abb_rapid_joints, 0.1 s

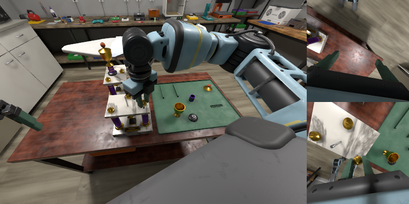R joints 127 33 -85 110 97 -96 -126, 466 -115 201, 0 0 -100, 40 -92 0, 26. L joints 128 54 -79 110 -81 104 -122, 477 265 246, 0 0 -100, 0 100 0, 110. Torso joints 335. Base. Head -26 49. Camera 207 -34 512, 59 -28 -76, -44 -90 0
T_ROB_R: MoveAbsJ [127.2,32.6,-85.4,109.5,96.8,-95.7,-125.9], vmax, fine, tool0;
T_ROB_R: g_MoveTo 26.1;
T_ROB_L: MoveAbsJ [128.2,53.6,-79.0,110.5,-80.7,103.6,-121.7], vmax, fine, tool0;
T_ROB_L: g_MoveTo 110.0;
Set_torso [335.2];
Set_base [0.0,0.0,0.0];
Set_head [-25.9,49.2];

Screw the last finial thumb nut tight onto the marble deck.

T_ROB_R: MoveAbsJ [125.7,32.8,-86.1,110.1,95.1,-94.6,-125.8], vmax, fine, tool0;
T_ROB_R: g_MoveTo 20.1;
Set_base [0.0,-0.1,0.0];
